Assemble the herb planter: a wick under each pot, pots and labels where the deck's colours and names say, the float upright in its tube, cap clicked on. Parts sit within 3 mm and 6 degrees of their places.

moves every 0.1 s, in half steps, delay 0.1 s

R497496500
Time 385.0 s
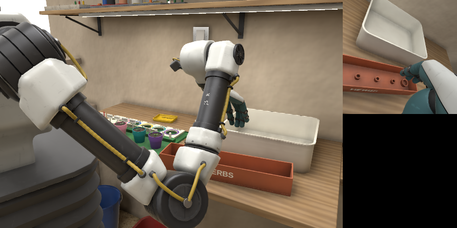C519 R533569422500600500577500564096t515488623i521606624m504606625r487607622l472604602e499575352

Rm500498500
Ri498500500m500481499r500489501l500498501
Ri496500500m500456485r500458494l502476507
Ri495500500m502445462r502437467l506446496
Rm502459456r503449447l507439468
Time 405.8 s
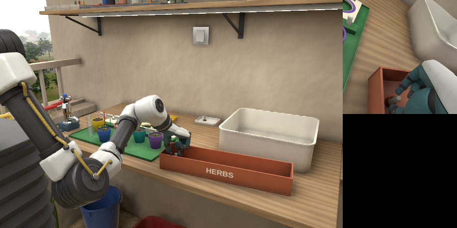C519 R503611465502600502581498559009t515530624i515564626m506544574r490541565l479539559e447585380

R496440512500488500500
R494440525500478500500
R490450542500470500500
R488464555500464500500
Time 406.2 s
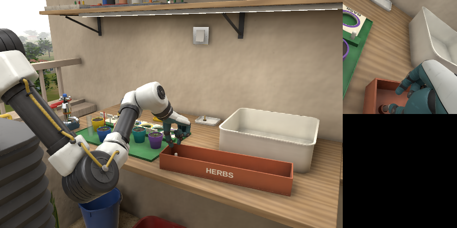C519 R502600468502600502574497567008t515531624i515564626m506544574r490541565l479539559e453582381

R485478563498460499500
R485488563498460499500
R487494560500460500500
R486496557500460500500
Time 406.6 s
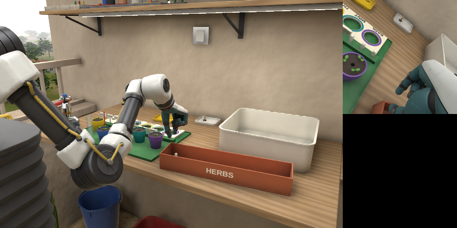C519 R500596480501600501553498585008t515531624i515564626m506544574r490541565l479539559e453583393

R487498552500460500500
R484500553500460500500
R484500550500460500500
R484500550500460500500
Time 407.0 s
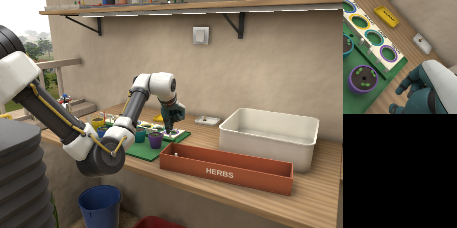C519 R497597491501600501527499596008t515531624i515564626m506544574r490541565l479539559e453582405

R482500549500458500500
R481500548500460500500
R476500547500460500500
R475500546500460500500
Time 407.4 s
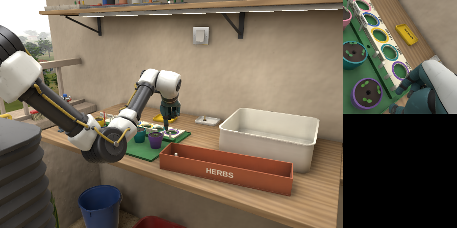C519 R494597501500600501498499600008t515531624i515564626m506544574r490541565l479539559e452580417

R472500546500458500500
R470502545500460500500
R466502544501460498500
R463502545501460498500
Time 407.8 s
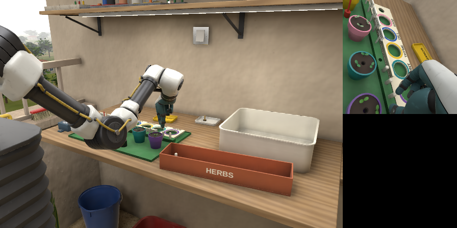C519 R489598511500600500470499595008t515531624i515564626m506544574r490541565l479539559e451575429

R460502550500460500500
R458504551500460500500
R457510550500464500500
R460516545498468499500
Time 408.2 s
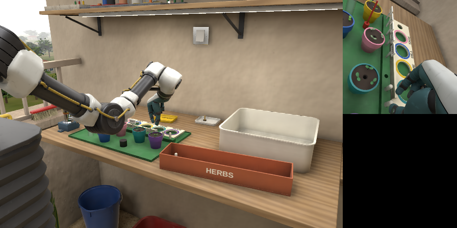C519 R481600521500600501444499583008t515531624i515564626m506544574r490541565l479539559e448569442

R470518532498478499500
R482518519501486498500
R491512506
R497502500500498500500
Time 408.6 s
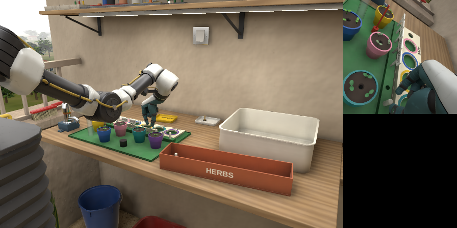C519 R476605527500600500433500574008t515531624i515564626m506544574r490541565l479539559e445562450

hold
hold
R496496499
R496504499
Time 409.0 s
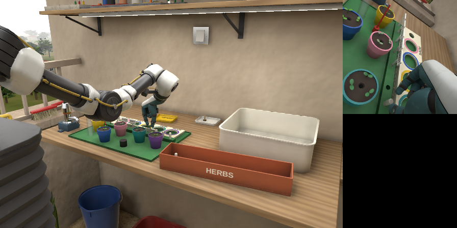C519 R476605527500600500432500574008t515531624i515564626m506544574r490541565l479539559e445561451

R497516498501500498500
R497524498
R498524499
R498516499t500505500i501494500
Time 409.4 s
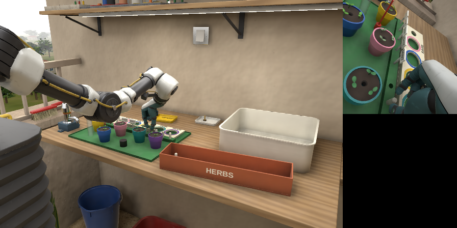C519 R476609527500600500432500574008t515531624i515564626m506544574r490541565l479539559e444562451

R497508498
Rt500505500i501493500
Rt499505500i500494500
R497496500t500503500
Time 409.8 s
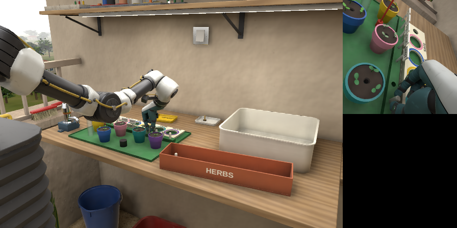C519 R476611527500600500432500574001t515535625i516558626m506544574r490541565l479539559e444562451

Rt500504499i500495498m500500499
Rt501508497i501491496m500500497r500500497l500501498
Rt501509496l501500497
Rt501511497i502490497m500500497r500500497l501500497
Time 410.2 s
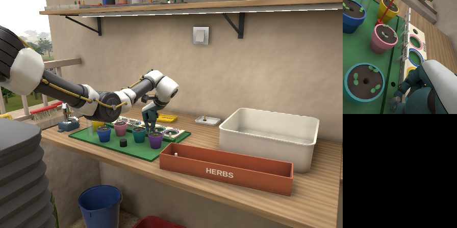C519 R476611528500600500432500574000t515536625i516556626m506544573r490541564l479539558e444562451

R497496498m500500497r500500497l501501497
Rm500500497l501500497
R497488498i501489496m500500497r500500497l500500498
R497474498m500500497r500501497l500500498
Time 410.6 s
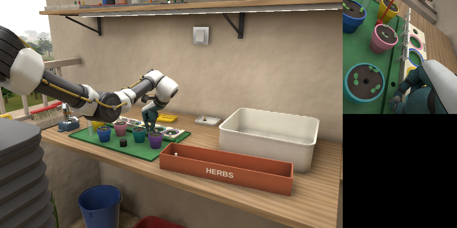C519 R476611527500600500432500574000t515537625i516557626m506544569r490541560l479539555e444562451

R500456497500504500500
R501442491500510500500m500500497r500501498l500501498
R510436480500518500500
R520442462500528500500i502490497m500500497r500501498
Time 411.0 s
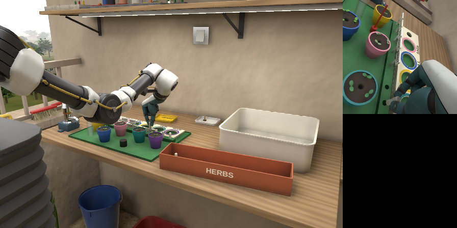C519 R476602526500600500436500577000t515536625i516556626m506544566r490542558l479540552e444563450

R529452449500534500500
R532466442500538500500m500501498l500501499
R532476442499540502500
R531484443499540502500
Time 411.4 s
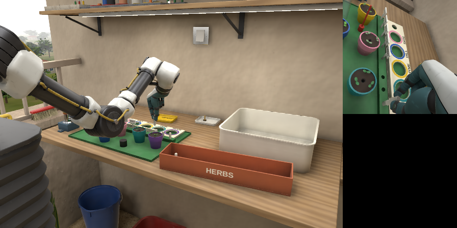C519 R483594516501600500456500590000t515536625i517556626m506545563r490542556l478541551e448570440

R530488448500540500500
R529490449500540500500
R528492451500540500500
R528492451500540500500
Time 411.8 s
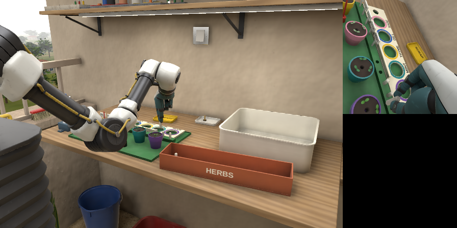C519 R489592506500600500484500599000t515536625i517556626m506545563r490542556l478541551e451576427

R527494453500540500500
R525494454500540500500
R525494454498540499500
R525492454498540499500
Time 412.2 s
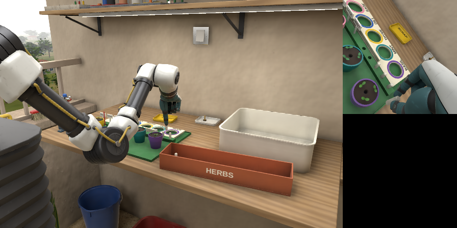C519 R495591496500600500512500599000t515536625i517556626m506545563r490542556l478541551e454579415

R525492454500540500500
R525494454500540500500
R525494454500540500500
R525494454500540500500
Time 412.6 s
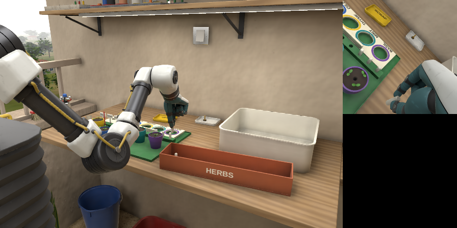C519 R501591487500600500540500592000t515536625i517556626m506545563r490542556l478541551e456580405

R525492454500540500500
R527492453500540500500
R529494452498540499500t502510497r499501500l500501500
R530496451498540499500
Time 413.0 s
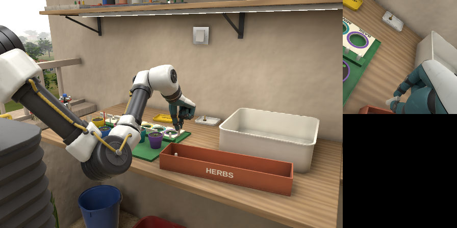C519 R507590477500600501564500577000t515536625i517556626m506545563r490542556l478541551e459579396

R529500449500540500500
R528506447500540500500
R531514446498540499500
R530524448498538499500
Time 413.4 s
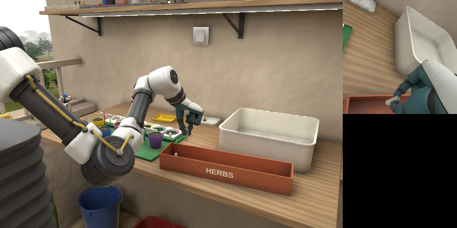C519 R514591467500600500583500556000t515536625i517556626m506545563r490543556l478542551e461576387

R527536455500536500500
R520548465500534500500
R512550477500526500500
R504542488500518500500
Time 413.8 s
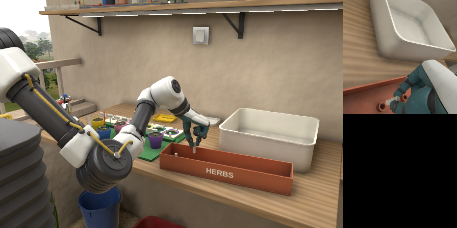C519 R519599458500600501594500534000t515536625i517556626m506545563r490543556l478542551e461575381

R500526497498510499500
R499510502
R499500502
R497498500500500500500
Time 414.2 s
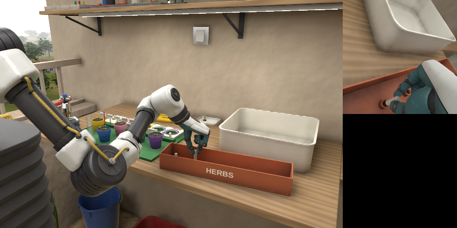C519 R520604457500600500596500528000t515536625i517556626m506545563r490543556l478542551e457579383

hold
R497498500
R497504500500500497500
R497512500499500494500
R497518500
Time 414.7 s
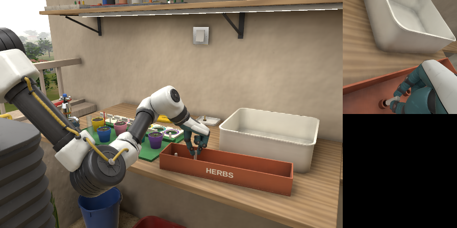C519 R520605457501600500596499528000t515536625i517556626m506545563r490543556l478542551e457579383

R497520500
R497520500
R498518499
R500510500
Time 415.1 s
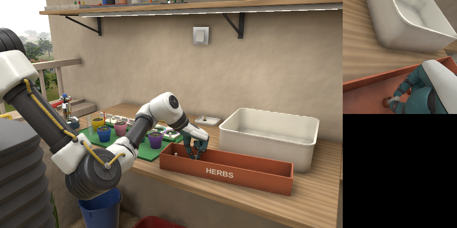C519 R520610457502600500596498528000t515536625i517556626m506545563r490543556l478542551e454581383

R499502502501500498500
hold
hold
hold
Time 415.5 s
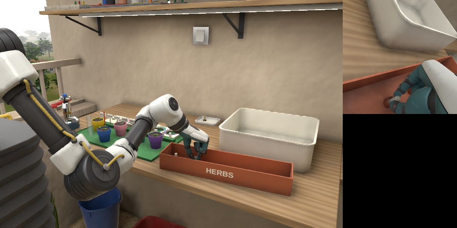C519 R520611457503600500596497528000t516536625i517556626m506545563r490543556l478542551e453582383

Rt501505498i500495498
Rt500499500i500499500
Rt500498500i500502500
Rt500496500i500504500
Rt500493500i499509499m500500502r500499502l500499501
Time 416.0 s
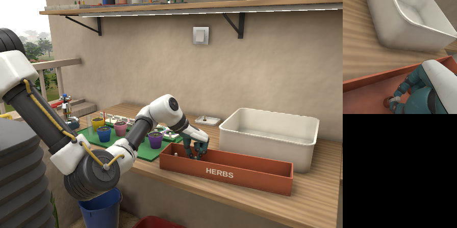C519 R520611457503600500596497528002t515534625i516557626m506545563r490543556l478542551e453582383

Ri499508499m500498506r500500504l501498505
R497496500t500498500i499504500m500499504r500499504l500499503
Rm500499507l501498505
Rm500500505r500497504l501499504
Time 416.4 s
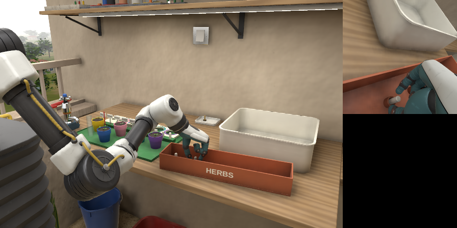C519 R520611457503600500596497528011t515528625i516565625m506544567r490543560l478540555e453582383

Rm500500505r500498504
Rr500499504
Rm500500502l500500501
Rr500500502l500500501
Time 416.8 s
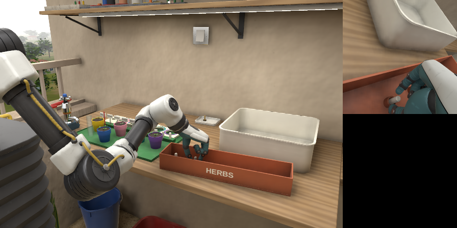C519 R520611457503600500596497528009t515530625i515565626m506544573r490540565l479539559e453582383

R497494500
R497476500
R495456504
R483446520500498500500
R466452537500496500500
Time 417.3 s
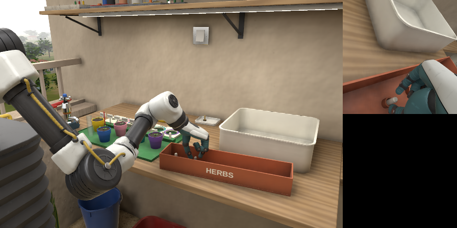C519 R519607458503600500596497528009t515530625i515565626m506543574r490540566l478539559e455581383

R441462561499492502500
R426470580499488502500t500499500i500501500
R419478589499486502500
R419484592500486500500
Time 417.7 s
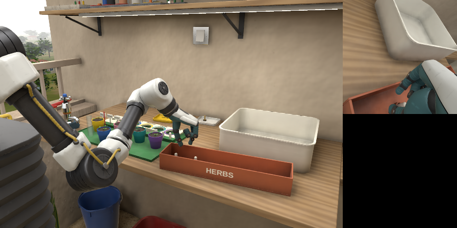C519 R509600468502600500594498533010t515529625i515565626m506543574r490540566l478539559e448586398

R426488597499484502500
R437488602499482502500
R450488607502482501500
R457490612502484501500
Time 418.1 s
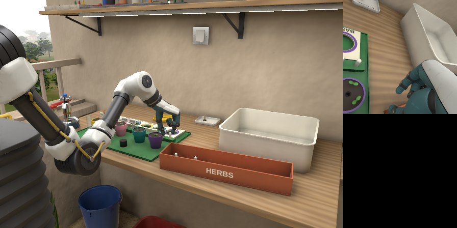C519 R495597488501600499590499543011t515529625i515565626m506544574r490540566l478539559e432589422

R462496615502484501500
R464502612500486500500
R467516597500488500500
R473530576500490500500
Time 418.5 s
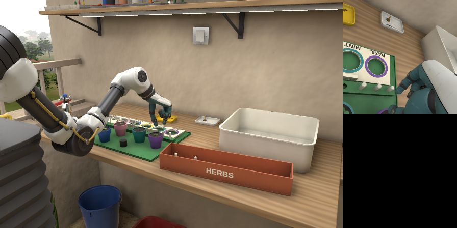C519 R487597511500600500585500553011t515529625i515565626m506544574r490540566l478539559e423582440

R482536546502494501500
R492530521
R497516505
hold
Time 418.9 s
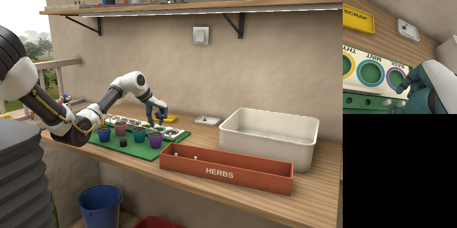C519 R483604523500600499582501557011t515529625i515565626m506544574r490540566l478539559e421579445

hold
hold
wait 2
R498496496
hold
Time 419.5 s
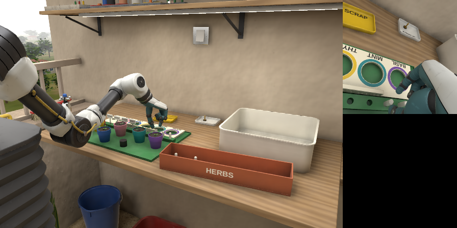C519 R483605523500600500582500557011t515529625i515565626m506544574r490540566l478539559e421579445

hold
hold
R497510500
R497524500
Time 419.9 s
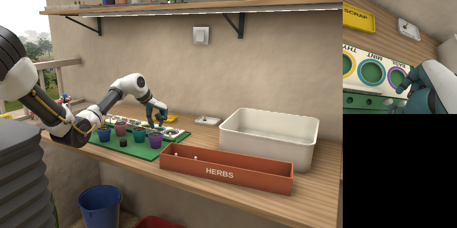C519 R483605522500600500582500557011t515529625i515565626m506544574r490540566l478539559e421580445

R497528498
R497522498t500506500i501493500
R498512499
R497504500t500506499i501492499
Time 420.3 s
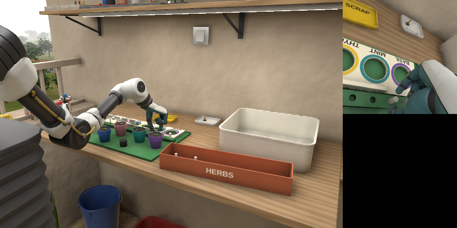C519 R483610522500600500582500557009t515530625i516564626m506544574r490540566l478539559e420581444

Rt500506499i500493499
Rt500505500i500494500
Rt500502499i500498499
R497496498500498500500t500506498i501493497m500500498r500500498l501500499
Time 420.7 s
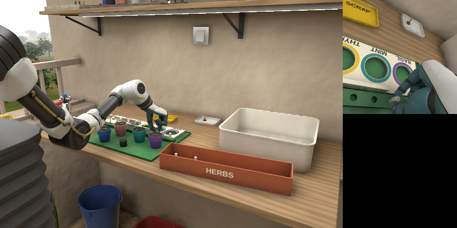C519 R483611522500600500582500557000t515535625i516557626m506544574r490540566l478539559e420581444

Rt501508497i502492496m500500497r500500497l501500497
R498496499m500500497
Rt501509497i501491497m500500497r500500497l501500497
R497488500m500500497r500500497
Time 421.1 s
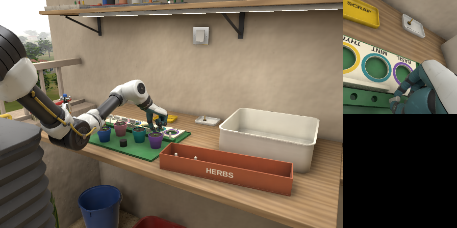C519 R483611522500600500582500558000t515536624i517556625m506544571r490540563l479539557e420581443

R498474499m500500497l500500498
R500454497m500500497r500500497l500500498
R503436490500502500500
R510428468500504500500m500500497r500501497l500501498
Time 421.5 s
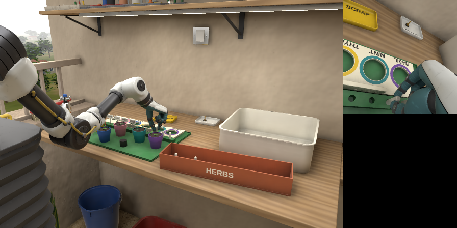C519 R483607522500600500582500557000t515536624i516556625m507544568r490540560l479539555e421580444

R524434439500506500500
R537450414500508500500m500500497l500501498
R546466398500510500500
R551476391500512500500m500501498r500501499l500501499
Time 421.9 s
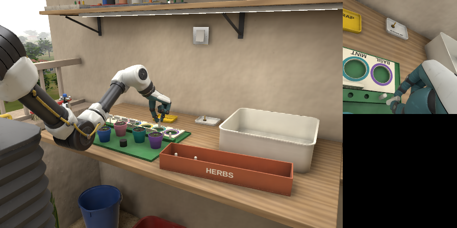C519 R488595512500600500584500554000t515536624i516556625m507544565r490541558l478540552e425581440

R552484390497512500500
R554488394497512500500
R562488397500514500500t500508498r500501499
R568488401500514500500
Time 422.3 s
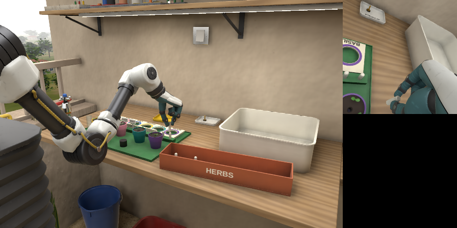C519 R500591490500600500588500547000t515536624i516556625m507545563r490541557l478541551e438586423

R573488405500514500500
R578490408500514500500
R583492412500514500500
R585500416500512500500
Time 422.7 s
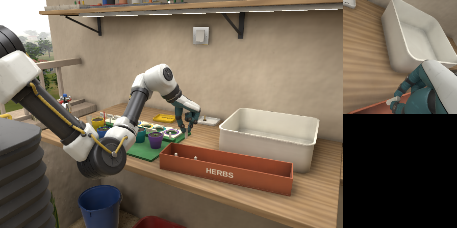C519 R515590470500600500592500538000t515536624i516556625m507545563r490542556l478541551e456580400

R584514420500510500500
R572534431500510500500
R550554450500508500500
R528558471500506500500
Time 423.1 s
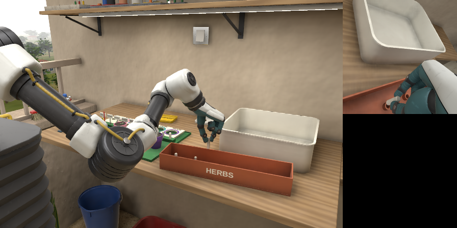C519 R532594454499600500595501531000t515536624i516556625m507545563r490542556l478541551e468567379

R512548487
R502528497500502497500
R500512500
hold
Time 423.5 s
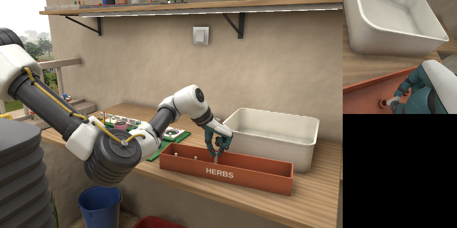C519 R536604450499600500596501528000t515536624i516556625m507545563r490542556l478541551e466568377

hold
R497496500
R497498500
R497506500
R497514500503500500500
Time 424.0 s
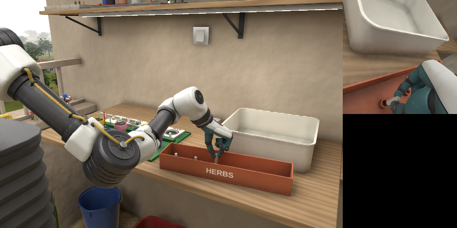C519 R536604450500600500596500528000t515536624i516556625m507545563r490542556l478541551e466569377

R497520500
R497520500
R499518502
R499516502
